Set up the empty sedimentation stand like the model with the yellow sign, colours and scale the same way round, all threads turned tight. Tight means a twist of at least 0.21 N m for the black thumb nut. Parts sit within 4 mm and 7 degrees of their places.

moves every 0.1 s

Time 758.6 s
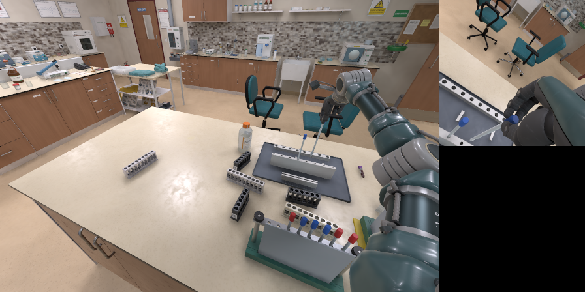C536 R611586418503600506538493592004t516540623i521558623m503559622r490540566l479539559e592558311 E471535

R515490495
hold
hold
hold
hold
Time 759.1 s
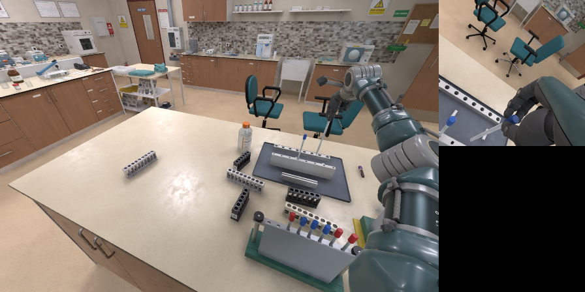C536 R614584417503600506538493592004t516540623i521558623m503559622r490540566l479539559e591557311 E471535

R491496486500491500500
R483493475500481500500
R478491464500475500500
R474490460500471500500
R471490460500469500500
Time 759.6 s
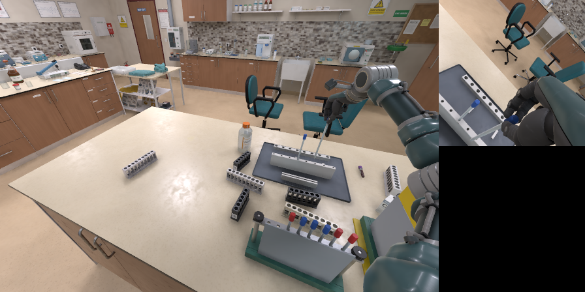C536 R606581405501600506506494600004t516540623i521558623m503559622r490540566l479539559e603558298 E471535

R470491461500468501500
R470492461499468501500
R470492460499468501500
R471492459499468501500
R471492459499468501500i500499500
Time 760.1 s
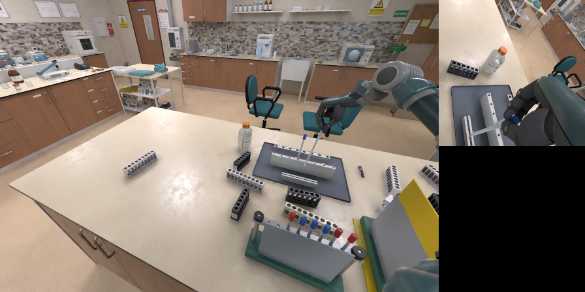C536 R591578385498600505450495587002t517541623i521556622m503560622r490540566l479539559e611557285 E471535

R471491460499468501500
R470491460499468500500
R471492460499468500500t498508497m501493497
R471493460499468500500m501495498
R471492460499468500500e500503502
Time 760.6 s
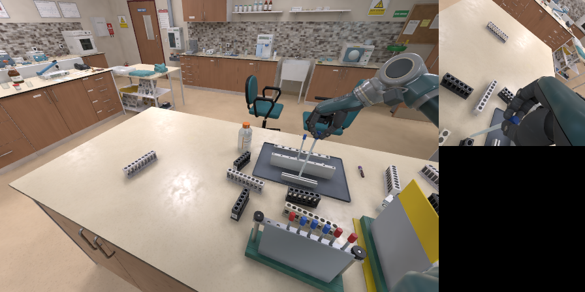C536 R576574365496600502411496546002t517541623i521556622m503561622r490540566l479539559e613556281 E471535

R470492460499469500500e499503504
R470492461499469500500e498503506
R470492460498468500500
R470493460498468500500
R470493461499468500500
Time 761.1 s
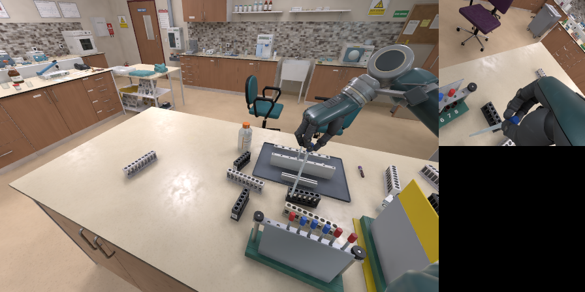C536 R560570344497600498401497490002t517541623i521556622m503561622r490540566l479539559e612558283 E471535

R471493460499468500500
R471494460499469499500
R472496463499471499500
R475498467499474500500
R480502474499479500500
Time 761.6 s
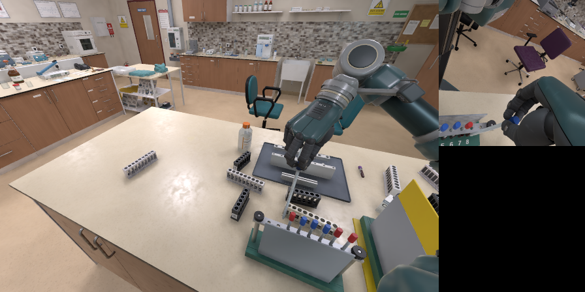C536 R547568325500600497420498441002t517542623i521556622m503561622r490540566l479539559e609557289 E471535

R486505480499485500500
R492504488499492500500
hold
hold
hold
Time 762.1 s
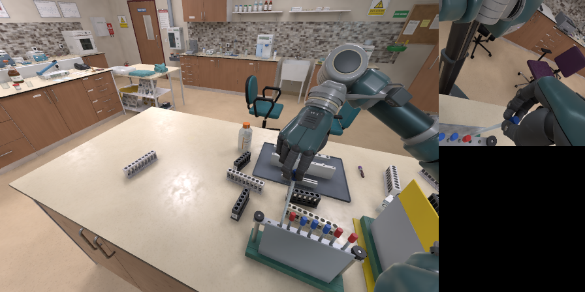C536 R543569320500600496429497430002t517542623i521556622m503561622r490540566l479539559e608557291 E471535

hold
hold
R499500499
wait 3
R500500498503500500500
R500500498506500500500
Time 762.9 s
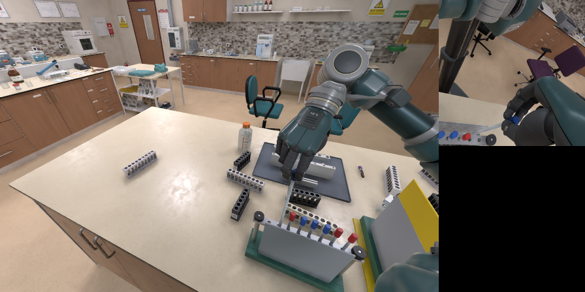C536 R543570320500600497429498430002t517542623i521556622m503561622r490540566l479539559e608557291 E471535

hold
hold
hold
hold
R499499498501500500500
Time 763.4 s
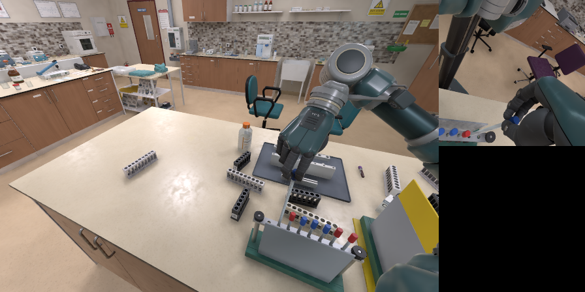C536 R543570320500600501429501430002t517542623i521556622m503561622r490540566l479539559e609557290 E471535

R499500497
R499501497502500500500
R499502498
R499503498
R499504498
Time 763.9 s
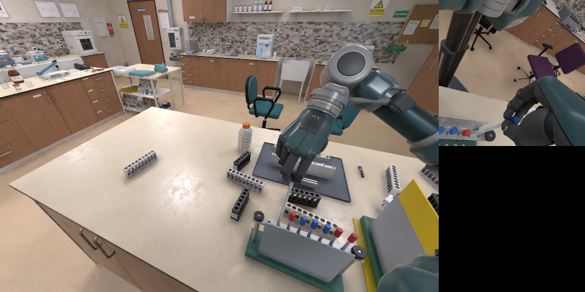C536 R543571320500600503429502430002t517542623i521556622m503561622r490540566l479539559e609557289 E471535

R499505498
R499505498
R499504498
hold
hold
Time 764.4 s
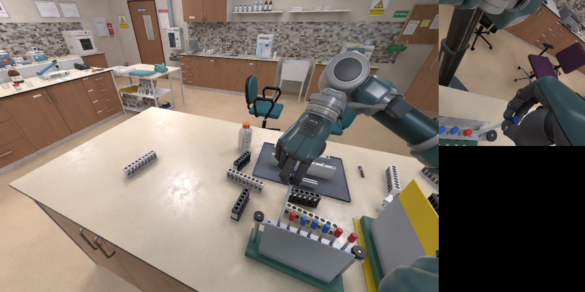C536 R543573320500600503429502430002t517542623i521556622m503561622r490540566l479539559e610557288 E471535

hold
R500512499
R500526499
R500535498
R499538498
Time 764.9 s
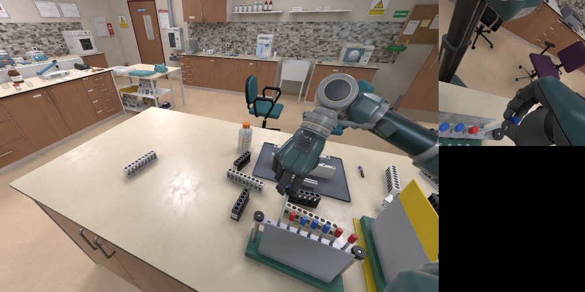C536 R543585320500600502429502430002t517542623i521556622m503561622r490540566l479539559e611557284 E471535

R499539498500500500500
R499538499
R499536499
R500532499e502503497
R500523499e501503497
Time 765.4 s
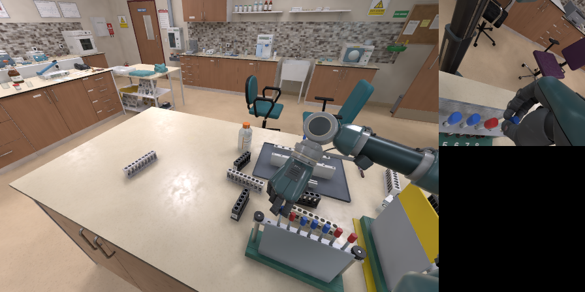C536 R543604320500600502429501430002t517542623i521556622m503561622r490540566l479539559e613557281 E471535

R499515499
R499508498
hold
hold
hold
Rt499506498m501496498
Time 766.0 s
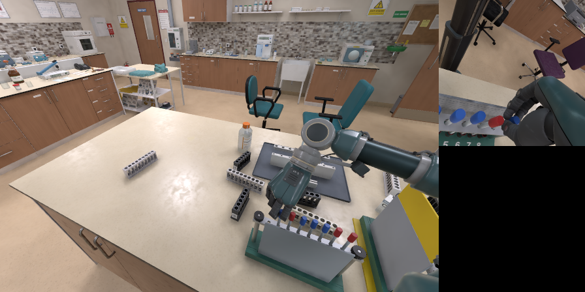C536 R543607320500600502429502430002t517542623i521556622m503561622r490540566l479539559e613557281 E471535

R499499499t499502499m500499499
R499498499t500499500i500501500m500501500
R499496499t500498500i500502500
R499492499t500498500i500503500m500501500
R499489499500501500500t500498500i500503500m500502500
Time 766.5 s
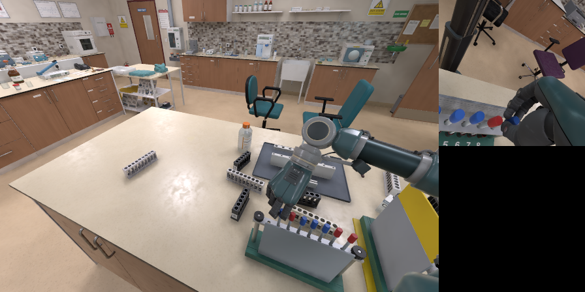C536 R543605320500600502429502430006t517540623i521557622m503563623r490540566l479539559e613557280 E471535

R501483502500506500500t500497500i500504501m499504500
R505479507500512500500m499503500
R511484518500520500500t499491501i501505502m501503502
R516492529500526501500t499491501m503502502
R520497535500529501500t499491501i502504502m503501502
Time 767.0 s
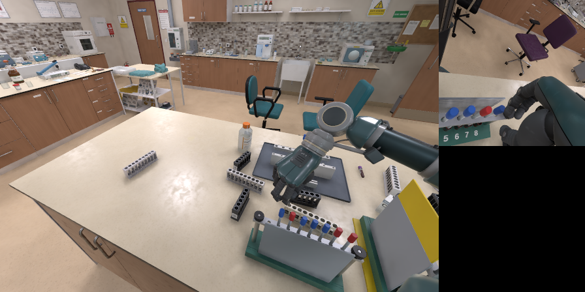C536 R548598329500600502412501452019t516532624i522563624m503568624r490540566l479539559e614556277 E471535

R520498536500529501500i501503501m503499501
R520499536500529501500
R520499536500529501500m501500500
R520499536501529501500i501501500
R520500536501528501500
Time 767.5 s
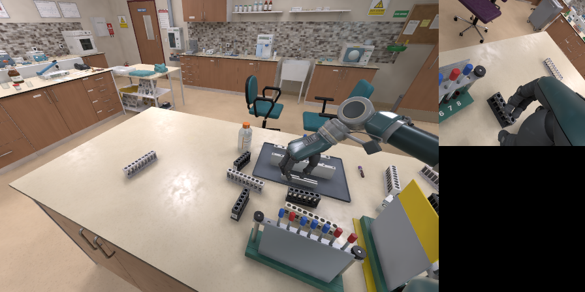C536 R559597349499600501400499504025t515527624i523566625m506567625r490540566l479539559e615555275 E471535

R520500537501529500500
R520500537501529500500
R520500537501529501500
R520500537501529501500
R520499537501529500500
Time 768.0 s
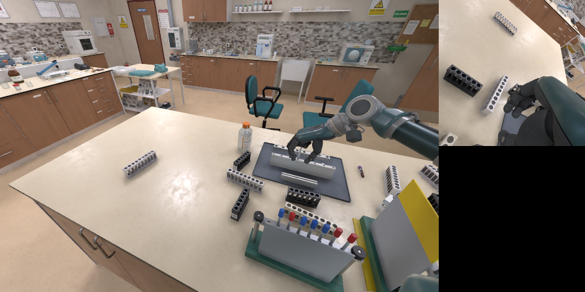C536 R570598369498600502416497555025t515527624i524567625m506568625r490540566l479539559e613555278 E471535

R519500537501529500500
R519500537501529500500
R519500536502529500500
R520500536502529500500
R520500537502529500500
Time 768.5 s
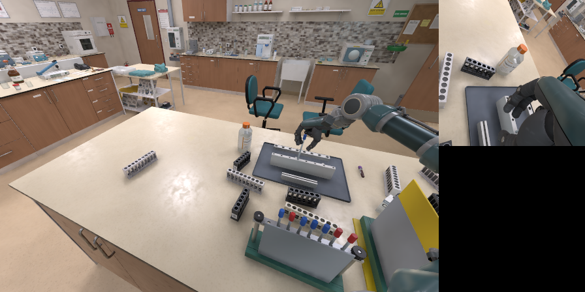C536 R581598390499600504456496590025t515527624i524567625m506568625r490540566l479539559e610556286 E471535

R519500537501529500500
R519501537501529500500
R519501536502529500500
R519502536502529499500e478507533
R518503534501527499500e474505535
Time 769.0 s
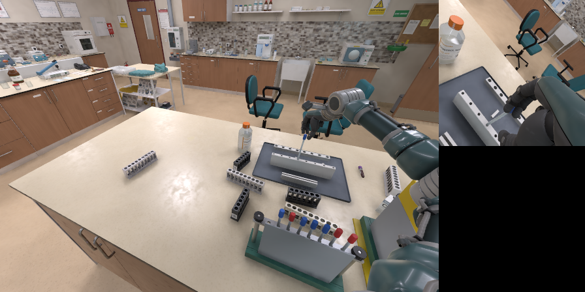C536 R593600410500600506508494600025t515527624i524567625m506568625r490540566l479539559e601561300 E471535

R515505531501524500500
R512507523501519499500
R508508515501514499500
R503505506501508499500
R500501500
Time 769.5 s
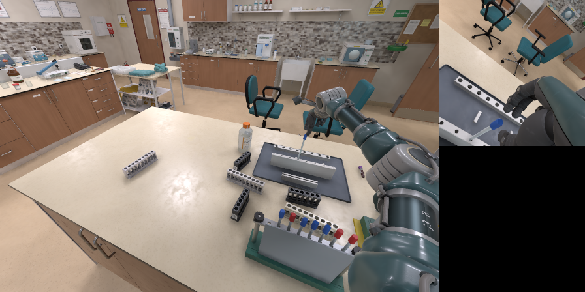C536 R599603422502600506538493592025t515527624i524567625m506568625r490540566l479539559e591563311 E471535

hold
hold
R496509500
R493518502
R494520501
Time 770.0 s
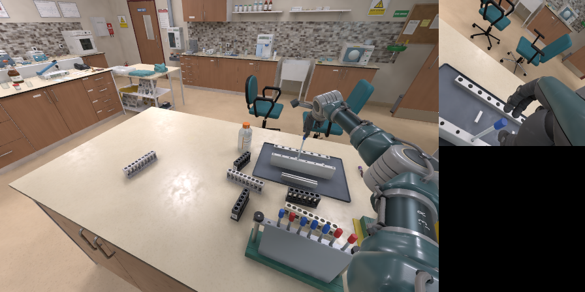C536 R598607423503600507538493592025t515527624i524567625m506568625r490540566l479539559e590564312 E471535

R497515499
R500508497
hold
hold
R499499497
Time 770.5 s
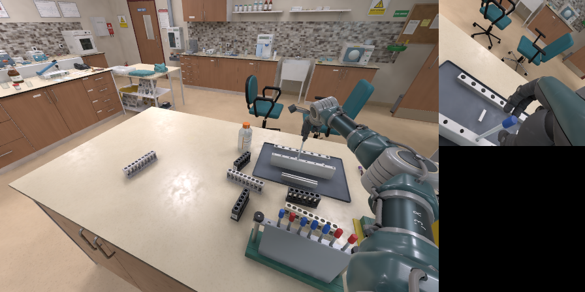C536 R598611423503600507538493592025t515527624i524567625m506568625r490540566l479539559e590565312 E471535

Rt500505500i498498500m499497500
Rt500507500i498494499m499494498
Rt500507500m499494498
Rt501508499i499494498m499494498
Rt501509498i499494498m499495497
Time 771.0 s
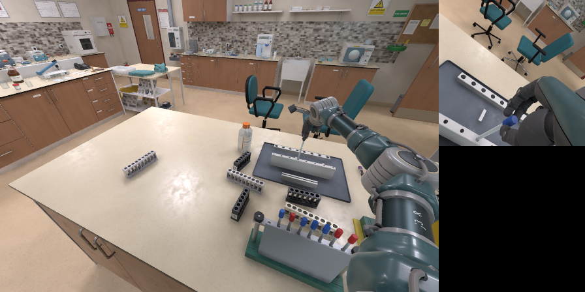C536 R598611423503600507538493592010t516536624i522560623m505560623r490540566l479539559e590565312 E471535

Rt501509498i499494498m499495497
Rt501509498i500494498m500495497
Rt500510497m500495497
Rt500511496
Rt499512496
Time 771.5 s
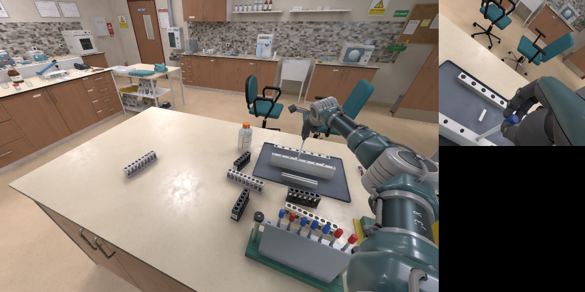C536 R598611423503600507538493592004t517539623i522558623m504559621r490540566l479539559e590565312 E471535

hold
Rt499510496
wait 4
R499498497
hold
hold
hold
R499486498
